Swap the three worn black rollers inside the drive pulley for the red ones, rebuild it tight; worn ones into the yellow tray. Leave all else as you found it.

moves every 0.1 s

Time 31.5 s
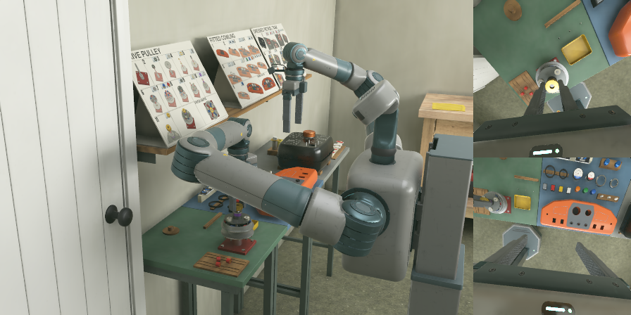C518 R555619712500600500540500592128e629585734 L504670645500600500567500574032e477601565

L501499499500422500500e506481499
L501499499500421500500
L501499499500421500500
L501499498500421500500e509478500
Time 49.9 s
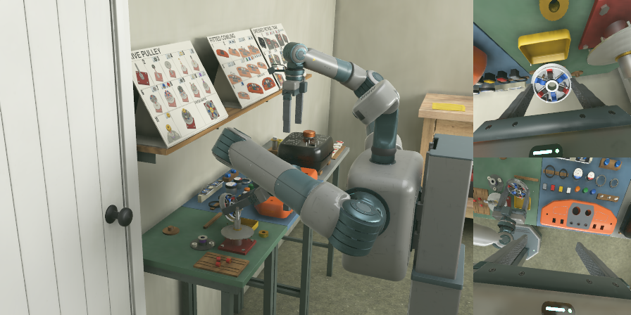C518 R555619712500600500540500592128e629585734 L498684682422552534460500408095e502605605

L501498498503500508500
L501498498502500505500
hold
L501499499498500496500
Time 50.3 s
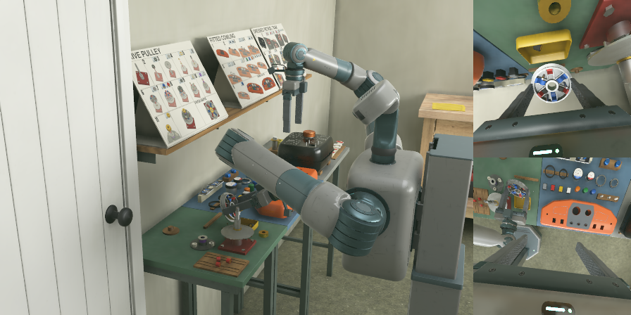C518 R555619712500600500540500592128e629585734 L498684682419546536460500408095e504607607

L501499498493501489500
L501499499484506486500
L501498498474514487500
L501498499464525494500
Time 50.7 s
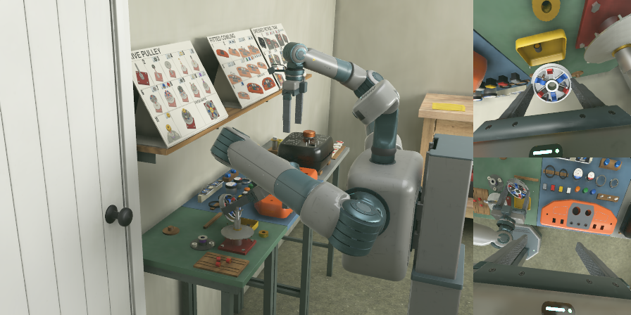C518 R555619712500600500540500592128e629585734 L498685682427560532455491411095e500604603

L502497499459534500500
L502498499456541508500
L502497499456546514500e514474501
L501498498456548518500
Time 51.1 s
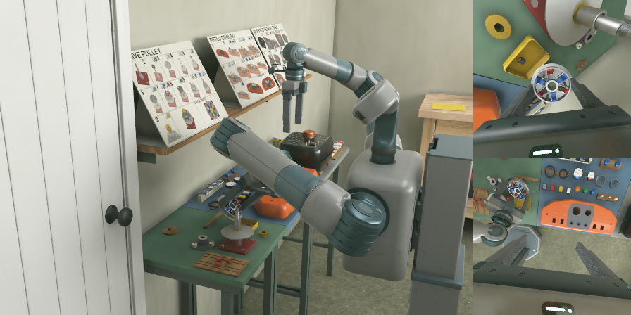C518 R555619712500600500540500592128e629585734 L498685682436572528427454449095e501596600

L501497498456549520500
L500498498456548523500e505500505
L500497499458547527500e492521503
L500499499462542529500e487534505
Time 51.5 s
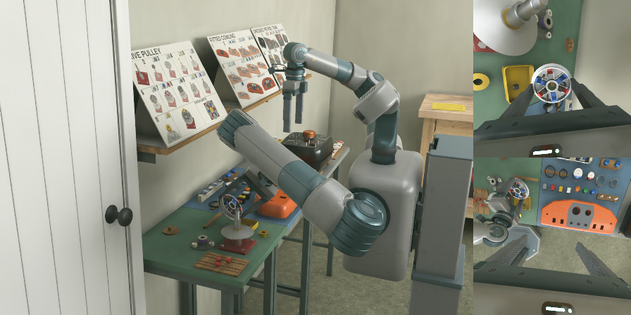C518 R555619712500600500540500592128e629585734 L498685682434569528433428519095e504593602

L499498499467536531500e491536508
L500497499476526530500e496535511
L501497499484518527500e502529513
L502497499493510521500
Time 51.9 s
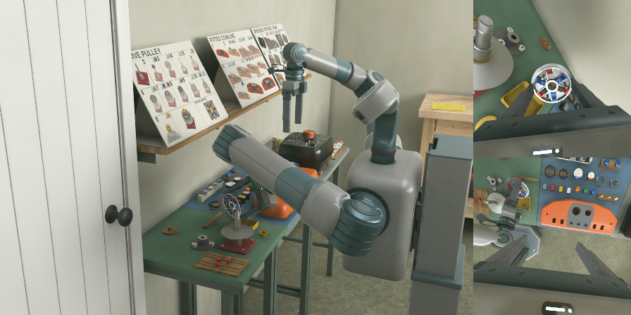C518 R555619712500600500540500592128e629585734 L498685682424555533471425560095e502604604

L501497499499505515500
L501497499501501509500
L501498498501500504500
L500499498498500496500
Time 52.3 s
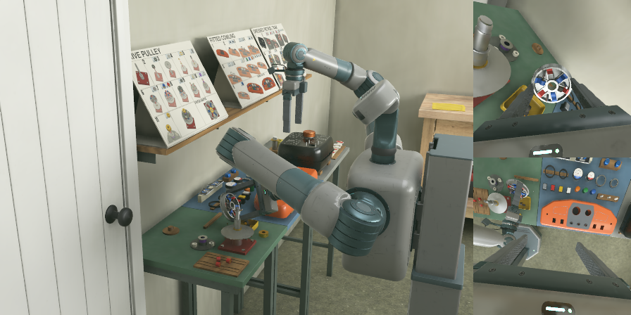C518 R555619712500600500540500592128e629585734 L498684682418546536484423562095e505606607

L500499498493501489500
L501499499484507486500
L501499499474514487500
L502498499465525493500
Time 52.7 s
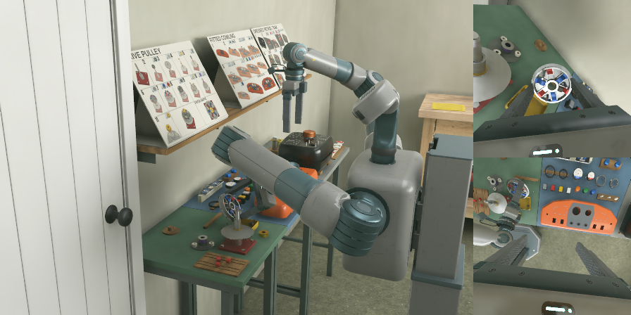C518 R555619712500600500540500592128e629585734 L498685682425558532478432570095e501603603

L502498499459534500500
L502497499456541508500
L501498499455546514500
L501497499456548518500
